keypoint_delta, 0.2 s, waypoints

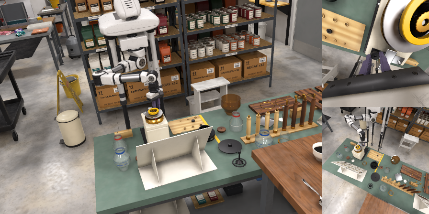R -137 909 1657, 0 100 1, -70 1 -71, 23. Base. Camera 1117, -6 48 88, 99 12 0

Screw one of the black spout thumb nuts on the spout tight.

R501497500487500474509500525 B500500500
